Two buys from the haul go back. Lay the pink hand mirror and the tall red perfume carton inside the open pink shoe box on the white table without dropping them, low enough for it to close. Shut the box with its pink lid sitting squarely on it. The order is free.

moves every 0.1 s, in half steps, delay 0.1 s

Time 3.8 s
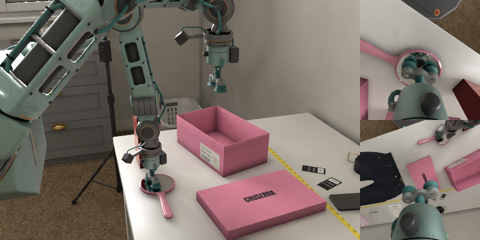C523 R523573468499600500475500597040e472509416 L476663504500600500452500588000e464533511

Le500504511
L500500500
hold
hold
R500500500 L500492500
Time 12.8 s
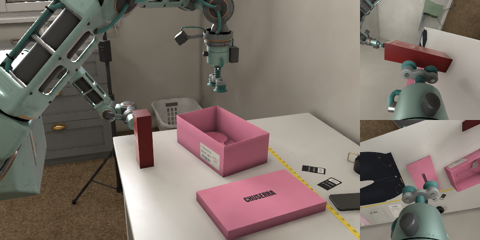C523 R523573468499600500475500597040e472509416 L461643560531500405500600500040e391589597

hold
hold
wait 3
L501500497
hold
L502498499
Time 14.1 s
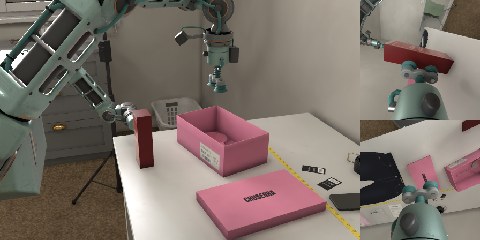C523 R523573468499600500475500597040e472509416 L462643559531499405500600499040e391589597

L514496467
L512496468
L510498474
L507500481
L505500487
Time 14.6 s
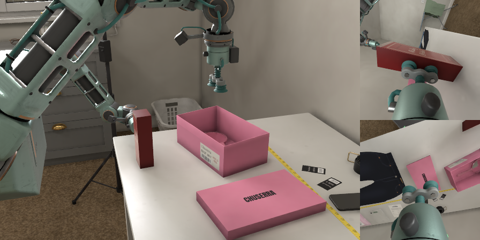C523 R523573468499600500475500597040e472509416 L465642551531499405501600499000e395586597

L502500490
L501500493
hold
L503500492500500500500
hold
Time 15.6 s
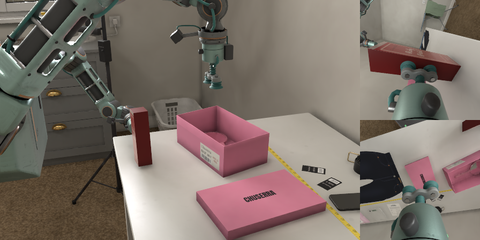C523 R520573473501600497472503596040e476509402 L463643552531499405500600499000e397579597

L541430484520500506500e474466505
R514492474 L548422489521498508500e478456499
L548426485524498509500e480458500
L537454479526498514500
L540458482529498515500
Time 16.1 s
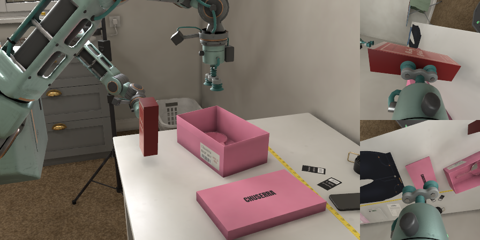C523 R521574471500600498472502596040e476509403 L470630549530526408489597524000e398560596

L543460487532498516500
L541462488533498516500
L541460488533498516500
L546460490533498516500
L554462489533498516500
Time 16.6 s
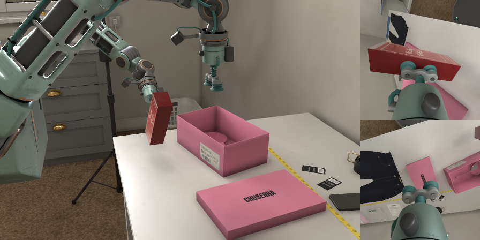C523 R521574471500600497472502596040e476509403 L479619547525557422475582552000e406538588

L564462486533496516500
L571462488535496515500
L576464490534496513500
L580466492533496514500
L576476503533496514500
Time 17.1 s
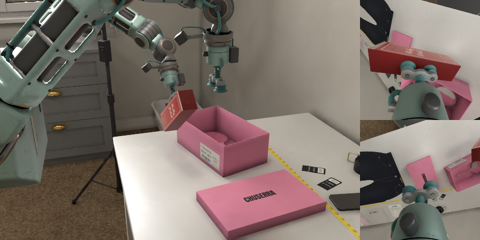C523 R523573466499600501475499597040e476509403 L497610541517583446463556574000e422520570

L573488515534496513500
L563506533532496512500
L555522550529496511500
L550536552529494511500
L548536533531494510500
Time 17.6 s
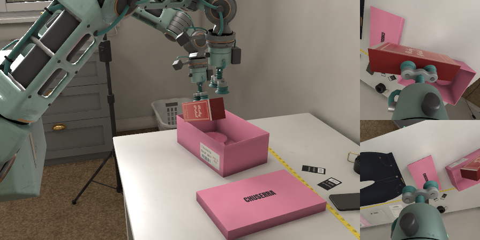C523 R523573467499600500475500597040e472509414 L517609542506597476455524586000e442519551

R502500490 L544526504531498510500
L536520492528498509500
L522516495520498504500
L505514506510500502500
R495500513 L497508512
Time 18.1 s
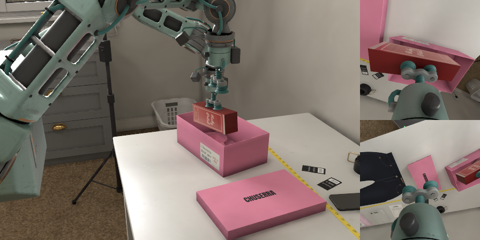C523 R523573466499600500475500597040e472509415 L527616544499600499451501587000e456526535

L498500505503500501500
L500496496
hold
R500500500 L497498499
hold
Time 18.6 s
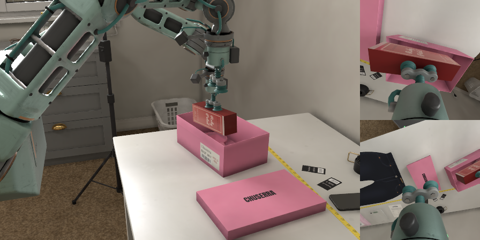C523 R523573467499600500475500597040e472509415 L527617545499600500451499587000e457527533

R499500503 L499502503
L501506497503500501500
L501520497503500503500
L500538500506500504500
L499558503508500503500
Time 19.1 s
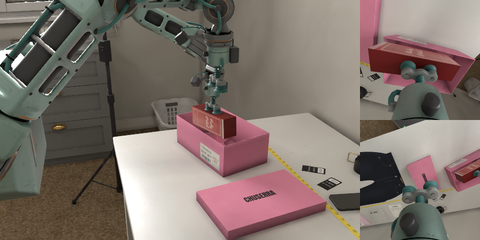C523 R523573468499600500475500597040e472509416 L526621545498600502451498587000e458528533

L499570503508498503500
L499574503506498504500
L500576500507500506500
L499568498506500504500
L499556498505500502500
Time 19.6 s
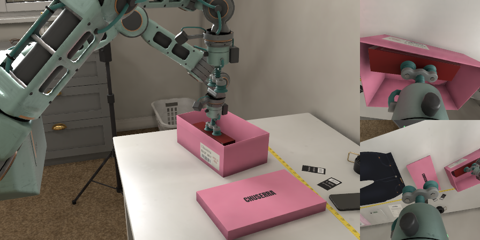C523 R523573468499600500475500597040e472509415 L527641546494600508451490587000e465541531

L500540500
L497524499503500501500
L497512499
L500506500
hold
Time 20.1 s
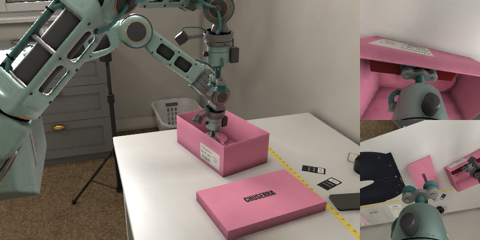C523 R523573468499600500475500597040e472509415 L526650546494599509451489586000e468548530

hold
hold
R502500490 L500504500501500502530
R505500478 L500502500
R512500459 L500494500500500500500
R518500443 L501482497
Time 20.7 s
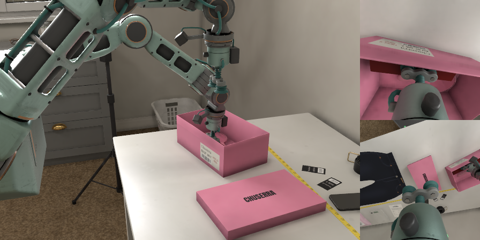C523 R523573465499600500475500597040e473509413 L526650546494599509451489587040e468549530

R519500436 L500464496
R518500439 L500450491500498500500
R512500455 L504442479499492498500
R507500473 L509442463499486498500
R503500488 L517452440498480496500
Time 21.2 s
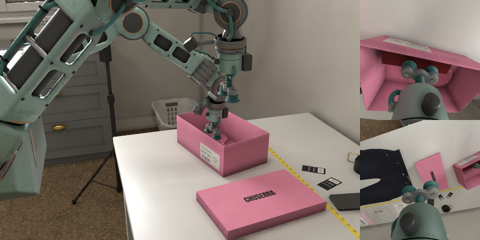C523 R528573450499600500475500597040e474507402 L527640543494599509449490585040e465541529

L521464420497474497500
L522480409497472497500
L523494400496472495500
L522506398496474495500
L522516398498476496500
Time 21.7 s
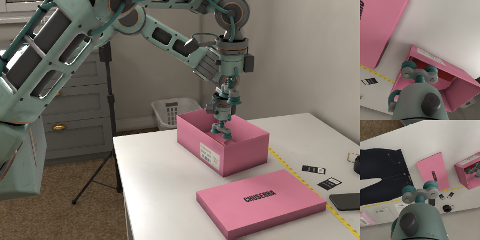C523 R528573449499600500475500597040e474507401 L532632521496600505430494571040e466538520

L521530401498476496500
L520540408497476497500
L519550415497476497500
L515554427497476497500
L511552447497478497500
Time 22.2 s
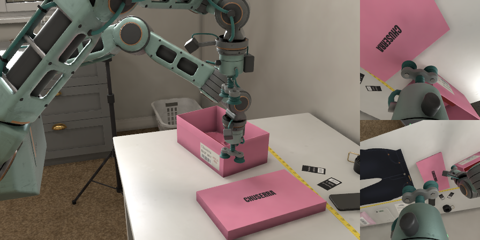C523 R528573449499600500475500597040e474507401 L538641495498600503415497553040e471550507

L508544464497482497500
L505530482497488499500
L502518495499494498500
hold
L500502500
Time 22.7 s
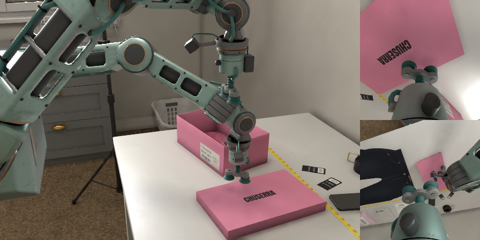C523 R528573449499600500475500597040e474507401 L540651486499600500408499540040e472561501

hold
hold
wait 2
L498498501
hold
L498500501
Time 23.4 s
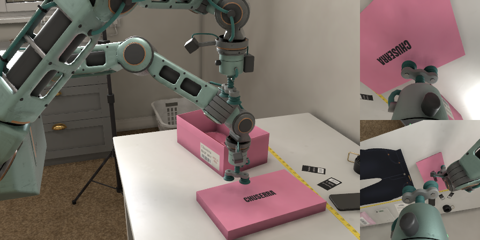C523 R528573449499600500475500597040e474507401 L539651486500600500408500540040e472561502

R500500500
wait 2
L500506500500500500460
L500514500
L499524503
L499530503
L498528501
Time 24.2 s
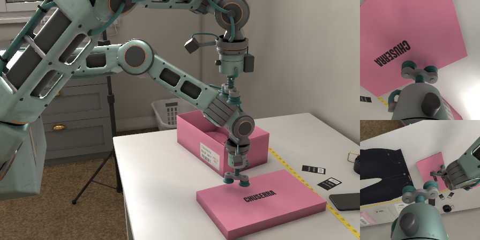C523 R528573449499600500475500597040e474507401 L539654486499600500408499540000e473563502

L500522500
L500514500
L500508500
L500502500
hold
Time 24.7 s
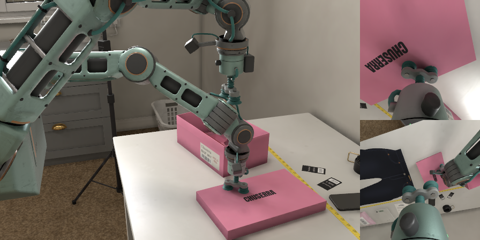C523 R528573449499600500475500597040e474507401 L539659486499600500408499540000e473567501

hold
hold
L500490500
L501480502500498500500
L502462504500494500500
L502442505500488500500
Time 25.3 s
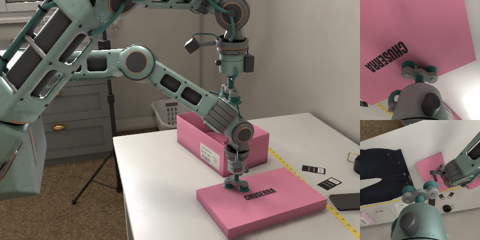C523 R528573449499600500475500597040e474507401 L539657486500600500408500539000e473566502

L507420510500480500500
L508408514500474500500
L508402518502470499500
L507404521502466499500
L503418527502464499500
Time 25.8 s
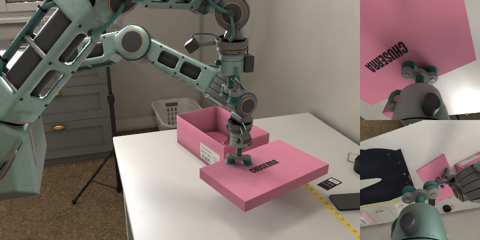C523 R528573449499600500475500597040e474507401 L541636490500600501402500520000e471552504

L498436534502464499500
L490458540501464497500
L482478548501464497500
L477490552500464500500
L478494554500464500500
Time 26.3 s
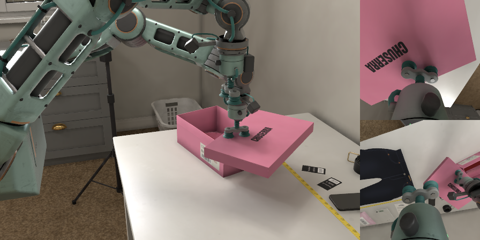C523 R528573449499600500475500597040e474507401 L539620500502600503401502484000e468542511

L478498554501464497500
L479500551501464497500
L483502549501462497500
L485504549502464499500
L487506550502464499500
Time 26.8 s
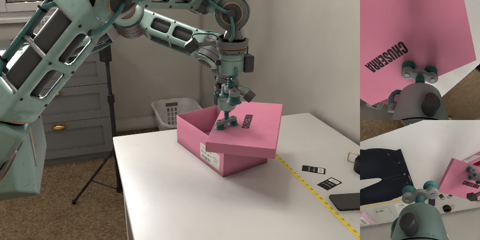C523 R528573449499600500475500597040e474507401 L534620514502600504413504451000e465538525

L489506549501464497500
L488506547501464497500
L487504548501464497500
L487504548501464497500
L488506547500464496500
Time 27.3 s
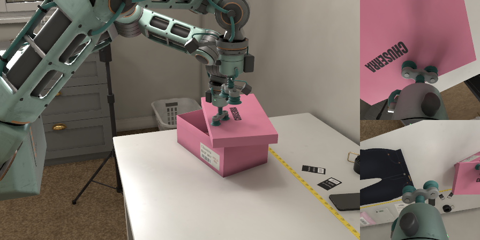C523 R528573449499600500475500597040e474507401 L531621527503600506435506424000e463539535

L489508544500464496500
L490510542501464497500
L492512535501470497500
L494512525501476497500
L496510515501484497500
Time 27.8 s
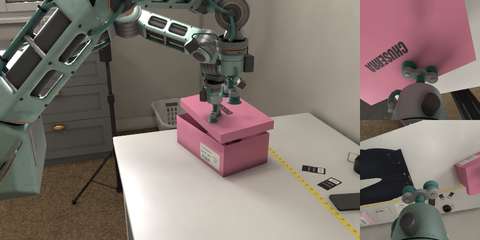C523 R528573449499600500475500597040e474507401 L528624539504600507464508407000e460542544

L499506507500490500500
L501504502500496500500
hold
hold
hold
